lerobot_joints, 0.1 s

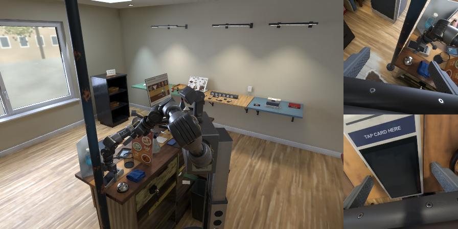R joints 90 -7 -120 41 -61 23 86, 665 -43 33, 6 11 -99, -86 51 0, 110. L joints 157 41 -102 134 -69 14 -6, 443 198 489, 69 -21 -70, -28 -96 0, 110. Torso joints 910. Base. Camera 278 1133 1001, -5 -92 -38, -100 6 0
{"right_j1.pos": 89.5, "right_j2.pos": -6.8, "right_j3.pos": -120.1, "right_j4.pos": 40.9, "right_j5.pos": -61.4, "right_j6.pos": 22.7, "right_j7.pos": 85.6, "right_grip.pos": 100, "left_j1.pos": 157.2, "left_j2.pos": 41.4, "left_j3.pos": -101.7, "left_j4.pos": 134.3, "left_j5.pos": -68.5, "left_j6.pos": 13.6, "left_j7.pos": -6.3, "left_grip.pos": 100, "t1.pos": 909.8, "forward.pos": 0.0, "left.pos": 0.0, "turn_left.pos": 0.0}

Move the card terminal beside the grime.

{"right_j1.pos": 89.3, "right_j2.pos": -6.8, "right_j3.pos": -120.0, "right_j4.pos": 40.8, "right_j5.pos": -61.2, "right_j6.pos": 22.5, "right_j7.pos": 85.7, "right_grip.pos": 100, "left_j1.pos": 157.2, "left_j2.pos": 41.4, "left_j3.pos": -101.7, "left_j4.pos": 134.3, "left_j5.pos": -68.5, "left_j6.pos": 13.6, "left_j7.pos": -6.3, "left_grip.pos": 100, "t1.pos": 909.8, "forward.pos": 0.0, "left.pos": 0.0, "turn_left.pos": 0.0}
